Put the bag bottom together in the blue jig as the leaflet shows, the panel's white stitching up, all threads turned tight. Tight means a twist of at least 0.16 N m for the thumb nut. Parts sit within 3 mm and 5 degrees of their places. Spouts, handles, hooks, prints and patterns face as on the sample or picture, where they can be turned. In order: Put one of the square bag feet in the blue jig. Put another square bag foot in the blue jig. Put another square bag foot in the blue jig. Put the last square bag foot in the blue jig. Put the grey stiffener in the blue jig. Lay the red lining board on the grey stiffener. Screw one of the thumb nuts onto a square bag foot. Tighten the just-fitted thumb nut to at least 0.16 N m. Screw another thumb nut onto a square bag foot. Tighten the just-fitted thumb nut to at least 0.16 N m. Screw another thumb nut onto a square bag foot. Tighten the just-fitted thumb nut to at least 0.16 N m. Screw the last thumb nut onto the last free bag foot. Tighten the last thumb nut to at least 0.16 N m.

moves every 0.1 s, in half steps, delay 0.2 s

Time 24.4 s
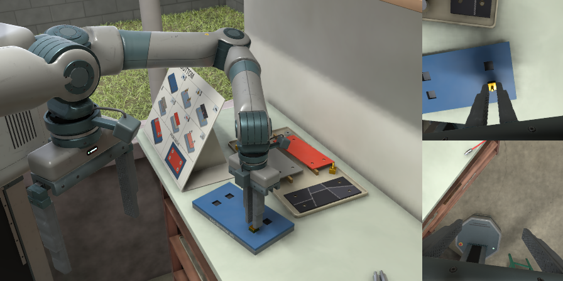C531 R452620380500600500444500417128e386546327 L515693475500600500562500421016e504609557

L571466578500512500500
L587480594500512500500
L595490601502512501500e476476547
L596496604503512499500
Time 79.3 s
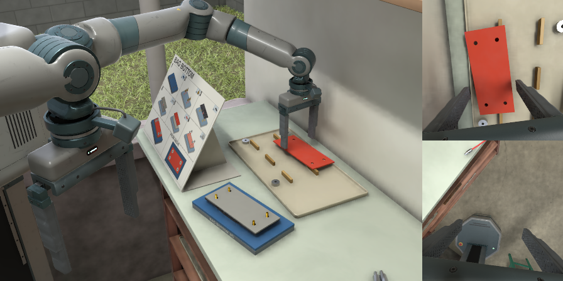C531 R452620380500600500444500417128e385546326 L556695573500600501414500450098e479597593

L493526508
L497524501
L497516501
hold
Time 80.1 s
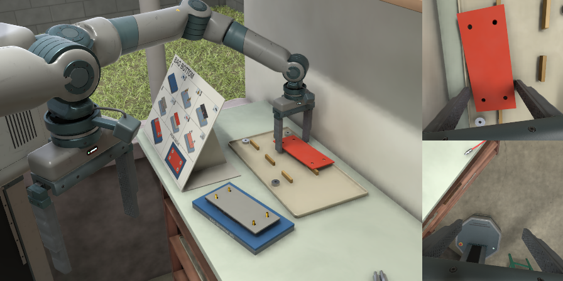C531 R452620380500600500444500417128e385546326 L553701578500600501413500450098e478598594

hold
hold
L498498499500500500491
hold
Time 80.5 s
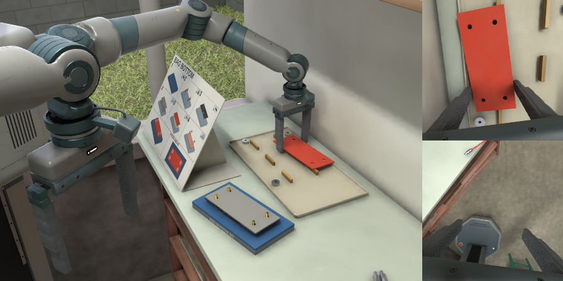C531 R452620380500600500444500417128e385546326 L553701578500600501413500450089e478598594

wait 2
L498486499500500500494
L496472499
L497452497
L494434494501498498500
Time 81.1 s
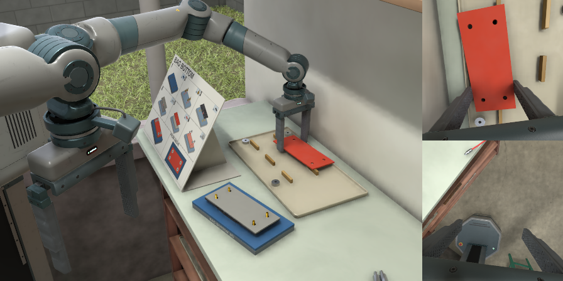C531 R452620380500600500444500417128e385546326 L553701578500600501413500450085e478598594

L482414477501496498500
L467404460500494500500
L449406432500494500500
L434420413500494500500
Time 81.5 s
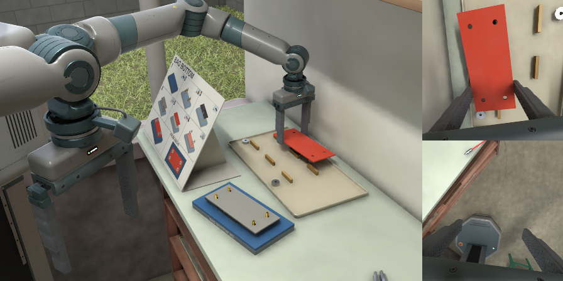C531 R452620380500600500444500417128e385546326 L553693577500600501414501449085e475595596

L422438398500494500500
L416450390
L413462387498494499500
L412472383
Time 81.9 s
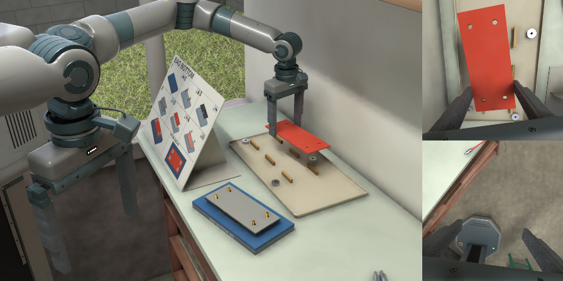C531 R452620380500600500444500417128e385546326 L544680565501600502415502447085e469591601

L411482382497494501500
L411490382499494502500
L411500382499494502500
L412508383500494500500
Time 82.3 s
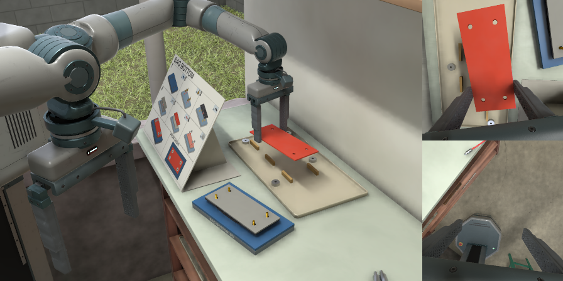C531 R452620380500600500444500417128e385546327 L531675547502600502417503444085e467590602

L412518383498494499500
L412526384498494499500
L414534385e561530451
L415542388500496500500e568534440
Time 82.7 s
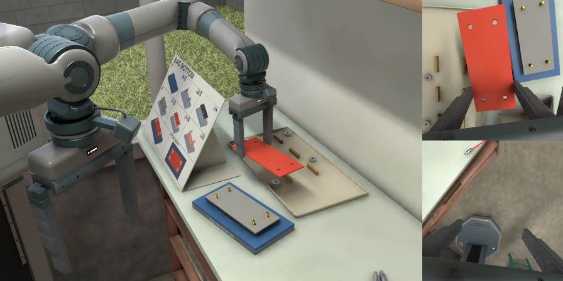C531 R452620380500600500444500417128e386546327 L518676529502600502419503441085e472592598

L424552399500494500500e568536436
L434558413e561540438
L454556441498494499500e544532451
L471546465
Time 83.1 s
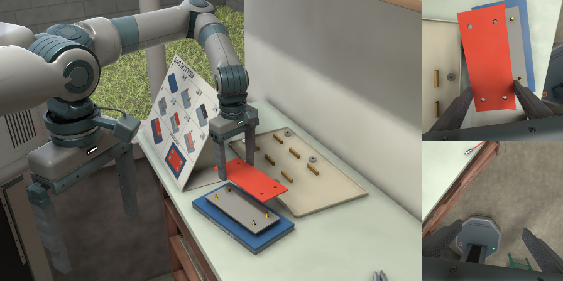C531 R452620380500600500444500417128e386546327 L505682511502600502421503439085e482597590

L486530485
hold
hold
hold
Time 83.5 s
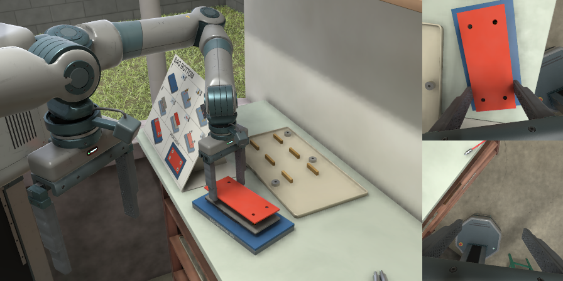C531 R452620380500600500444500417128e386546327 L499690503502600502422503437085e487602584

hold
L499500497
L499504497501500503500
L501508498
L499510497
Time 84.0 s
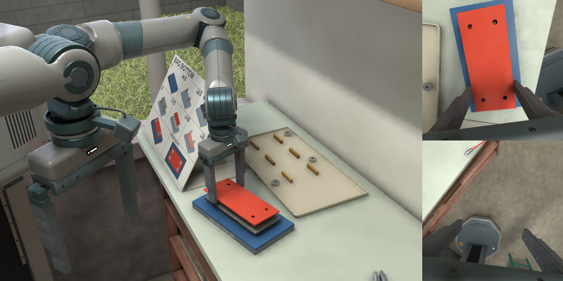C531 R452620380500600500444500417128e386546327 L499691503502600502422503437085e488602583

L498510499
L498510499
hold
hold
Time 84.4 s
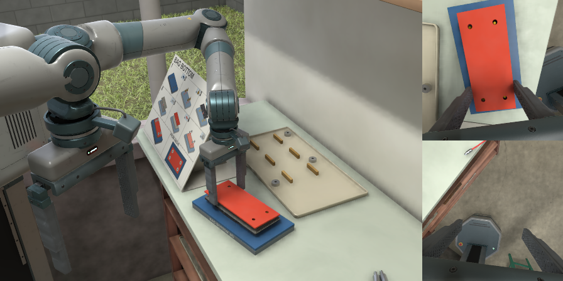C531 R452620380500600500444500417128e386546327 L499693503501600502422502437085e488603582

hold
hold
L498498499501500498510
L498498499501500498509
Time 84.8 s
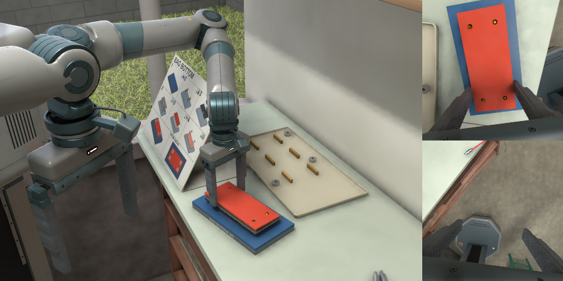C531 R452620380500600500444500417128e386546327 L499694503501600502422502437085e489603582

hold
L498498499500500500500
L498492499
L498482499
L498468499500498500500
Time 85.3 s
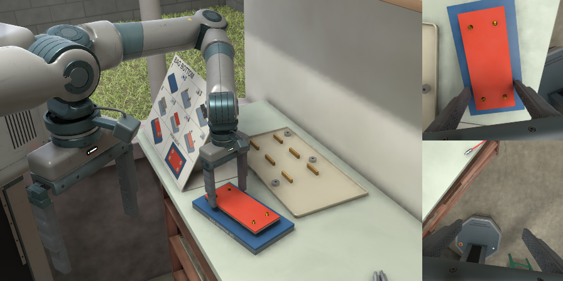C531 R452620380500600500444500417128e386546327 L500694503502600502422503437094e489603582

L498458499500494500500
L501458503500486500500
L510466509500474500500
L523474520498462499500
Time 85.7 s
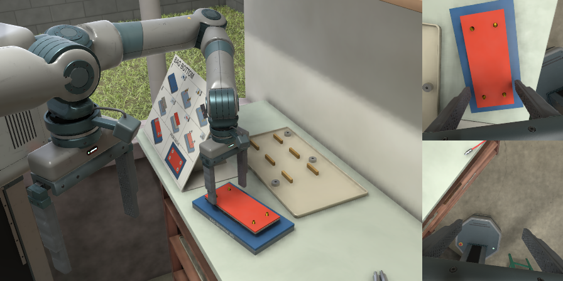C531 R452620380500600500444500417128e386546327 L500691503502600502423503436094e488602583

L540482532498456499500
L557488544498454499500
L571492553500456500500
L577494555500456500460
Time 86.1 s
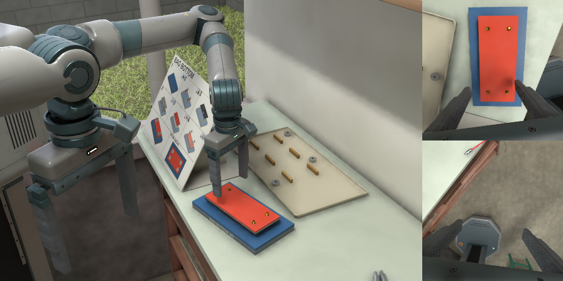C531 R452620380500600500444500417128e386546327 L503686505501600502435502424094e486600585

L577496555500454500460
L571498553498454499460
L569500552498454499500
L567502552499454497500
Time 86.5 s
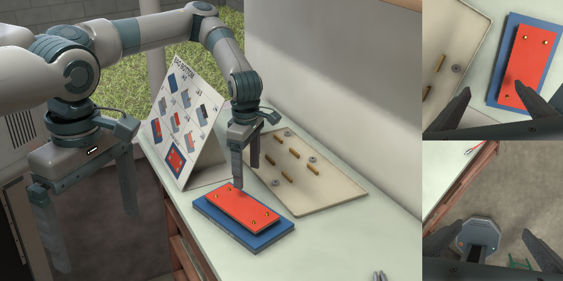C531 R452620380500600500444500417128e386546327 L515685514500600502456502410094e483598589

L565508547501452498460
L556514542501452498479
L548522535500452500500
L537530529500452500500
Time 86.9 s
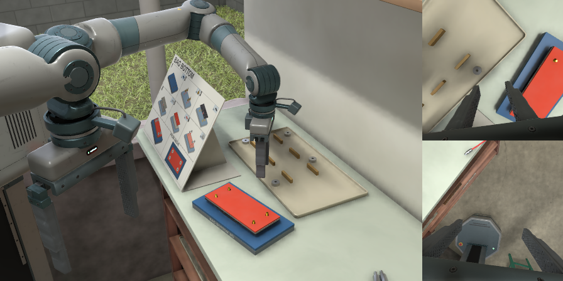C531 R452620380500600500444500417128e385546327 L526686522500600501480501402042e481597591

L529538522498452499500
L518542515499456497500
L510538509501464498500
L504528506501474498500
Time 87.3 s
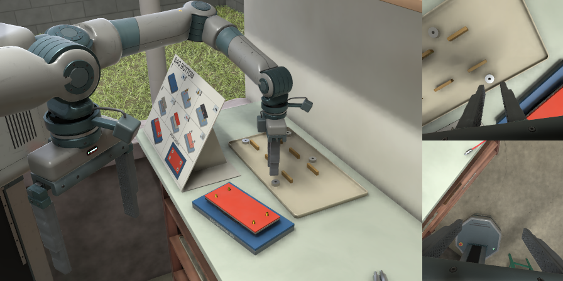C531 R452620380500600500444500417128e385546327 L533691527499600500506501400033e482599590

L502516501
hold
L498500499
hold
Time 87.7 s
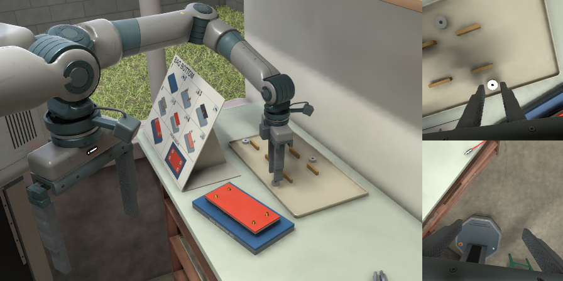C531 R452620380500600500444500417128e385546327 L534696528500600500523500403033e483600589

hold
L496504501
L496512501
L496522501
L498528499
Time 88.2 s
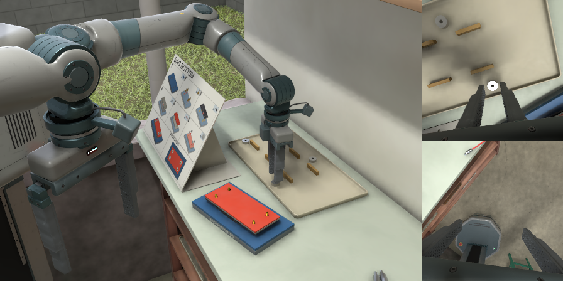C531 R452620380500600500444500417128e385546327 L534697528500600500524500403033e483600589

L498528499497500501500
L498524499e509502490
hold
L498506499
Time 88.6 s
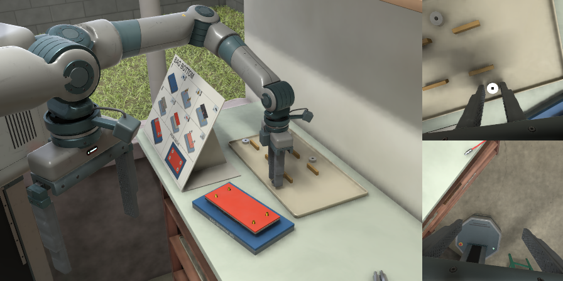C531 R452620380500600500444500417128e385546327 L534702528500600500524500403033e483601588

hold
hold
hold
L498496499501500498467
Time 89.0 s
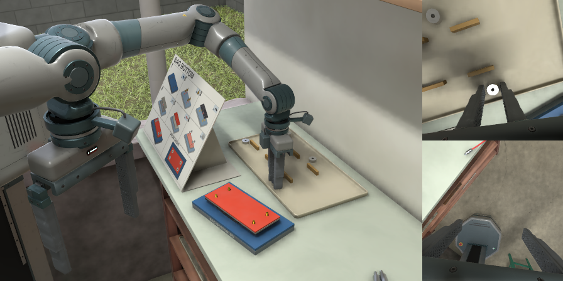C531 R452620380500600500444500417128e385546327 L534703528499600499524500403033e484601588

hold
hold
hold
hold
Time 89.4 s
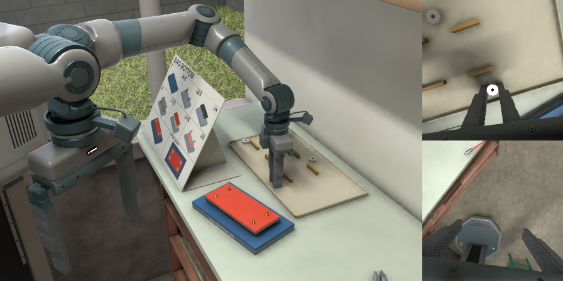C531 R452620380500600500444500417128e385546327 L534703528500600500524500403023e484601588

L496486499
L496472499500498500500
L496454499500488500500
L492442497500474500500
L487440496500462500500
L482440492500454500500
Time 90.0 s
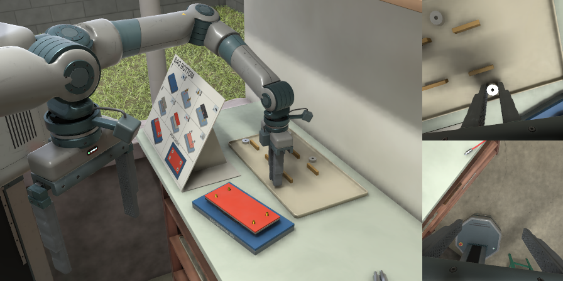C531 R452620380500600500444500417128e385546327 L534700528500600499525499403023e483600588

L474446489500450500500
L465452486502448501500
L456460481502448501500
L448468479500450500500
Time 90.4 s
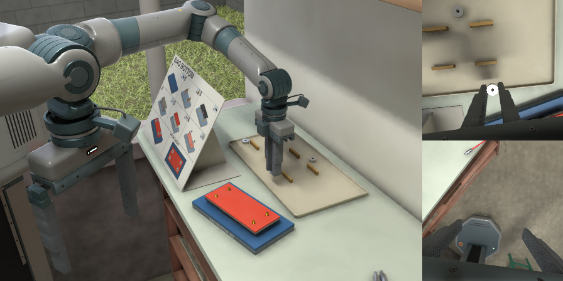C531 R452620380500600500444500417128e385546327 L532691527500600500546499411023e481598591

L441476476500450500500
L434482472500450500500
L423490466500450500500
L415496463499450502500
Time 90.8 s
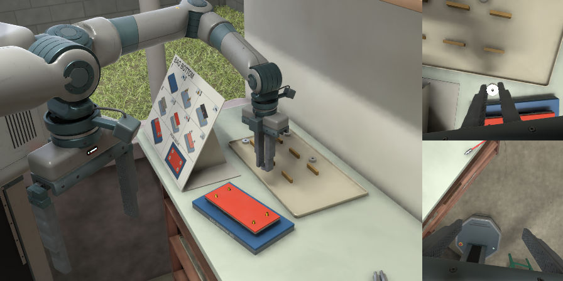C531 R452620380500600500444500417128e385546327 L525686524501600500569500428023e479596593

L411502462499450502500
L413504465499450502500
L424508469500448500500
L439512474500450500500
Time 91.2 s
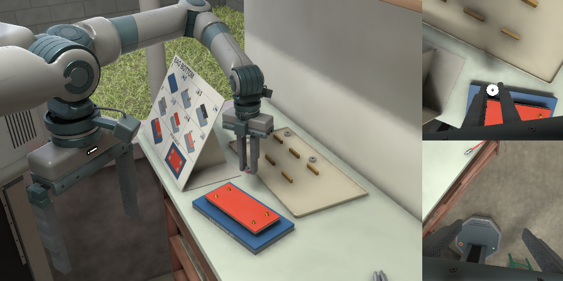C531 R452620380500600500444500417128e386546327 L513685519501600500586500449023e478596593

L458516482500452500500
L472516489500458500500
L485510495500472500500
hold
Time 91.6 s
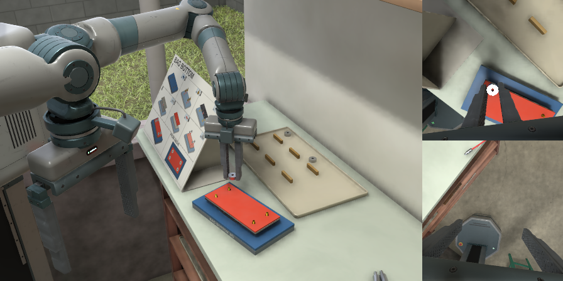C531 R452620380500600500444500417128e386546327 L503687514500600501597500475023e479597593

hold
hold
hold
L497500491500496500500
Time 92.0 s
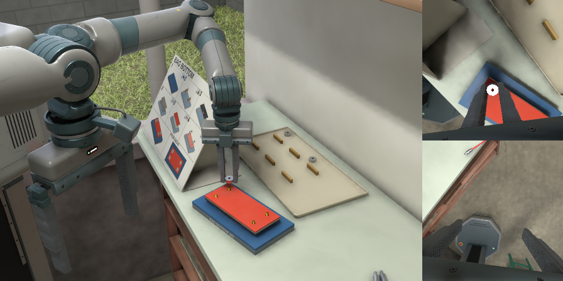C531 R452620380500600500444500417128e386546327 L501689514500600501599500487023e479598592

L495504484498494499500
L494508479498492499500
L496510482
L496512486
L498512493500498500500
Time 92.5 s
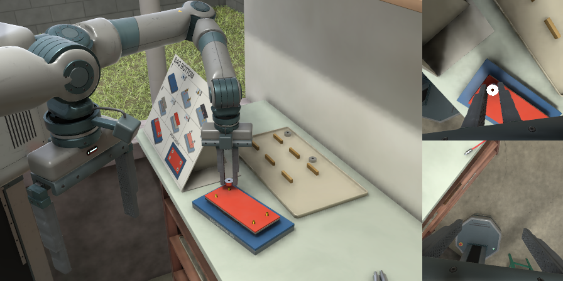C531 R452620380500600500444500417128e386546327 L501690512500600500599500490023e481599591

L497512497
L498510499
hold
hold
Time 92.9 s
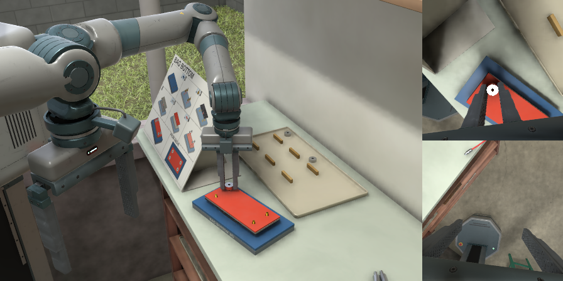C531 R452620380500600500444500417128e386546327 L501692510500600500600500491023e482600590

hold
hold
L496498501500546500500
L496498501500592500500
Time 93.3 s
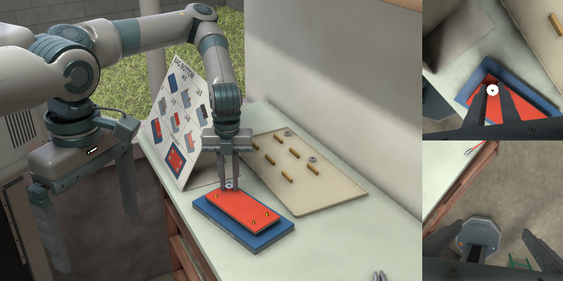C531 R452620380500600500444500417128e386546327 L501693510500600500600500491023e482600590

L496500501500632500500
L496498499500646500500e506496496
L498498499500650500500
L498498499500652500500
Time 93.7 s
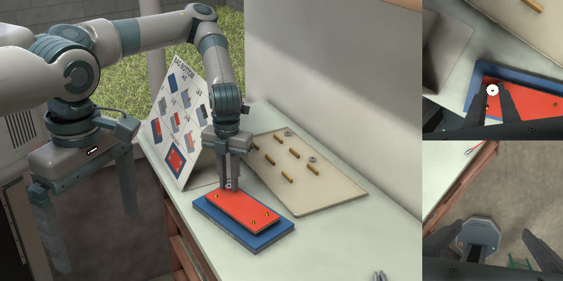C531 R452620380500600500444500417128e386546327 L501693510500600500585499447023e482600590

L498500499500652500500
L498498499501652498500
L498498499501652498500
L498498499501654498500
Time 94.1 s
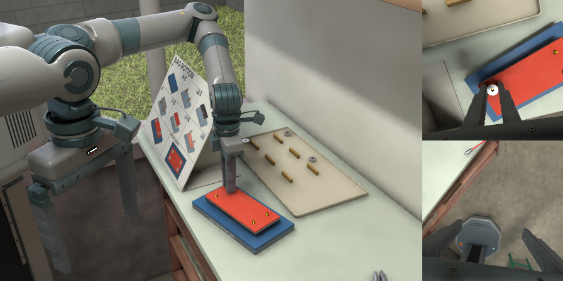C531 R452620380500600500444500417128e386546327 L501693510500600499518500402023e482600590

L498498499501654498500
L498498499501654498500
L498498499501652498500
L498500499500652500500e504496499
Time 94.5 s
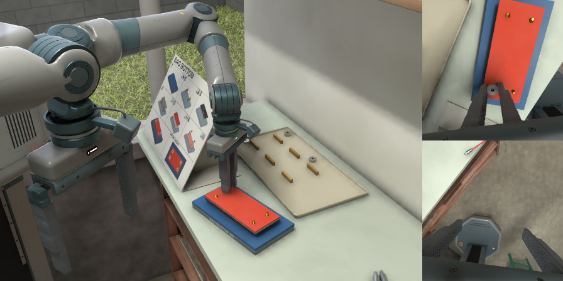C531 R452620380500600500444500417128e386546327 L501693511500600500439500420023e482600589

L498500499500652500500
L498500499500654500500
L498498499499654497500
L498498499498654499500
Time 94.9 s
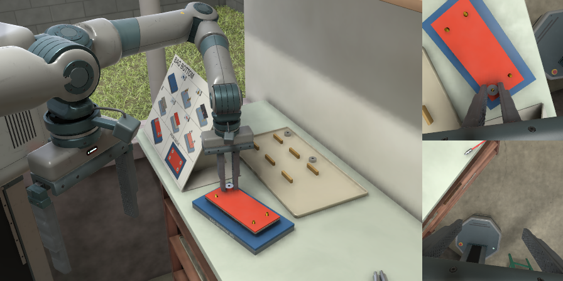C531 R452620380500600500444500417128e386546327 L501693511500600500400500491023e482599589

L498498499498652499500
L498498499500652500500
L498500499501652498500
L496500499501652498500e505496497
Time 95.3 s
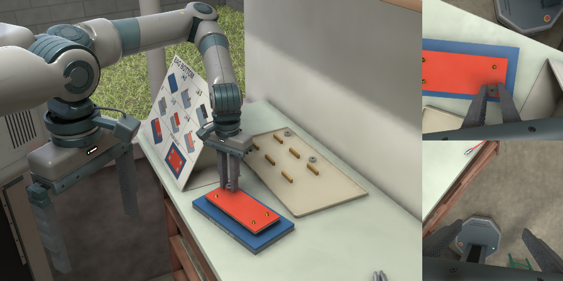C531 R452620380500600500444500417128e386546327 L501693511500600500427500568023e482599589

L496498499500652500500
L496498499500652500500
L498498499500654500500
L496498499500654500500
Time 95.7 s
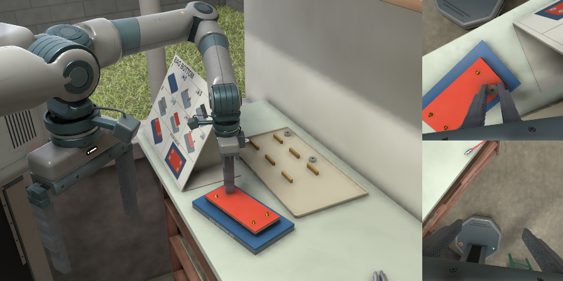C531 R452620380500600500444500417128e386546327 L501693511500600500501500600023e483599589

L496498499500654500500
L496498499500644500500
L496498499500606500500
hold
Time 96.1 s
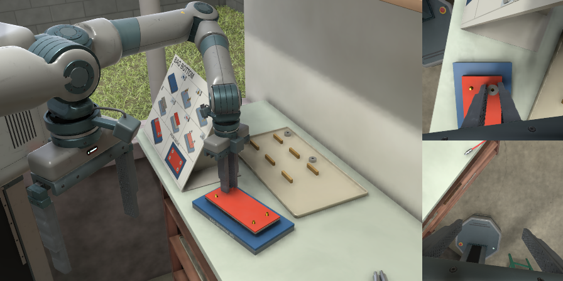C531 R452620380500600500444500417128e386546327 L501693510501600500575499566023e483599589

L498498499499524502500
hold
hold
hold
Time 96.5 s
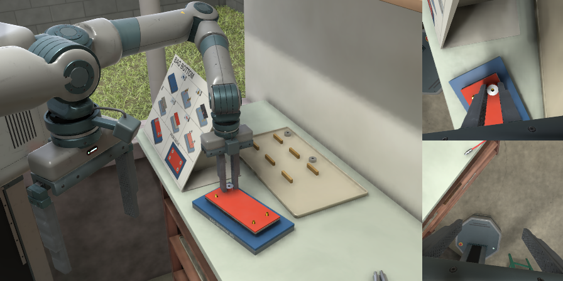C531 R452620380500600500444500417128e386546327 L501693510500600500593500536023e482599589

hold
L496498499500456500510
L496498499500410500507
L496498499500370500500e505496497
L498496499500354500500
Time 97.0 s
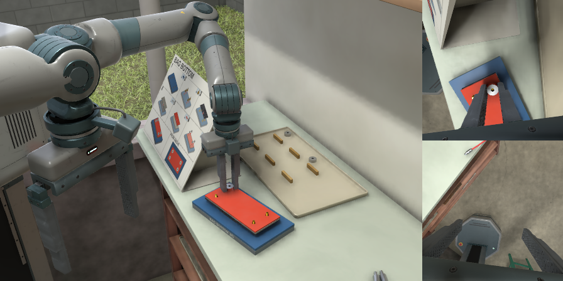C531 R452620380500600500444500417128e386546327 L501693510500600500592500539031e482599589

L498496499500350500500
L497496501500348500500
L497498501500348500500
L497498501500348500500
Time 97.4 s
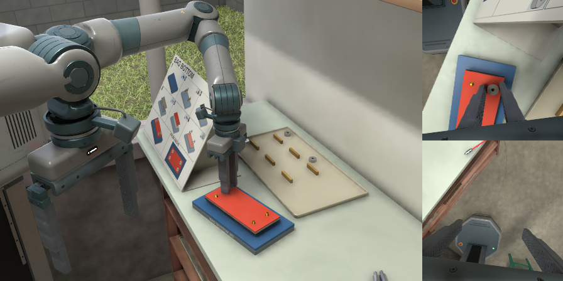C531 R452620380500600500444500417128e386546327 L501693510500600500542500591030e483599589

L498498499500350500500
L498498499500350500500
L498498499500350500500
L496498499500348500500
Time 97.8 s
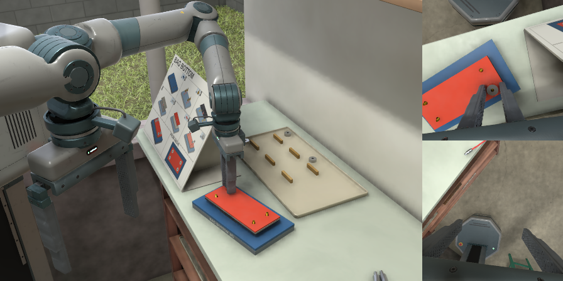C531 R452620380500600500444500417128e386546327 L501693510500600499462501592030e482599590

L496496499500348500500
L496498499499348502500e506498494
L498498499499348502500
L498498499499348502500
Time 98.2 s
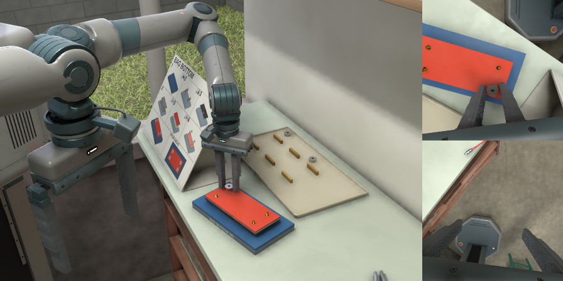C531 R452620380500600500444500417128e386546327 L501693510500600500406501535030e482600590

L498498499500348500500
L497498501500348500500
L498498499500348500500
L498496499500350500500
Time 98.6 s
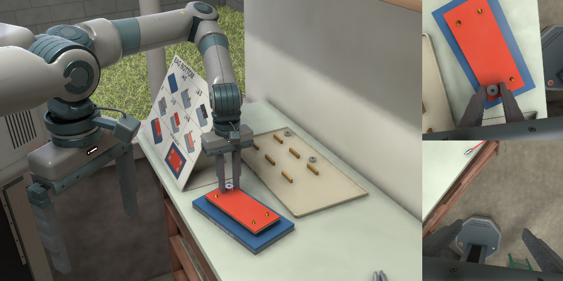C531 R452620380500600500444500417128e386546327 L501693510500600499411500454030e482599589

L496498499499350502500
L498498499500350500500
L496498501500348500500
L498498499500348500500
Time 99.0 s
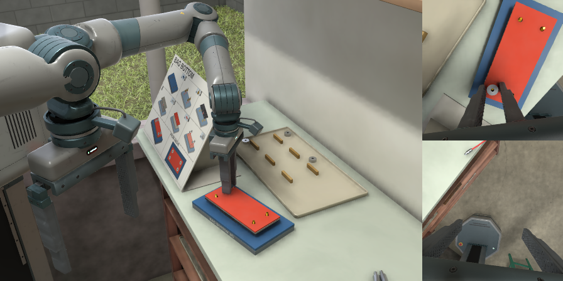C531 R452620380500600500444500417128e386546327 L501693510500600500473500404030e482600589

L498498499500348500500e505496497
L498498499500356500500
L498498499500394500500
L496498499500446500470
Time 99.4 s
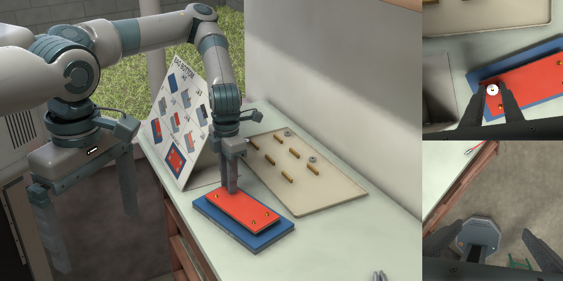C531 R452620380500600500444500417128e386546327 L501693510500600500553500415030e482600589

L496498499500522500500
L498496499498584499500
L498496499500626500500
L498496499500644500500
